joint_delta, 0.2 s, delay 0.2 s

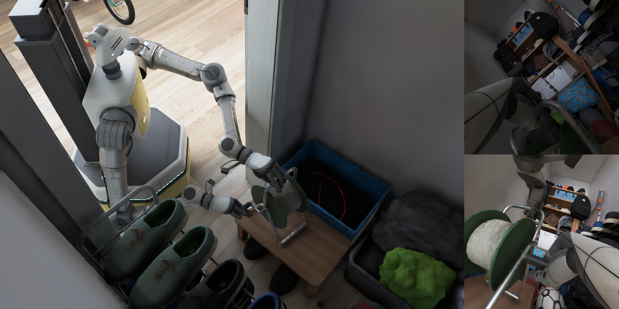R joints -11 22 -1 119 -53 -37 82, 549 -448 330, 80 -26 -54, 41 -41 81, 0, tips 17 40 134, 19 53 135, 7 48 70, -11 45 63. L joints 95 -5 -95 61 -9 -46 114, 658 -425 482, 63 -46 -62, -44 44 -78, 0, tips 19 -53 130, 29 -57 136, 6 -48 132, -11 -58 130. Torso joints 95. Camera 507 -1106 1541, -1 62 -79, 100 -3 -3

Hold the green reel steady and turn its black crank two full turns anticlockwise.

R497497501499496504503500t500497500i500503500m500500502r500500502 L523505473509514495529500t500503500i501498499m500497500r500498500 T502
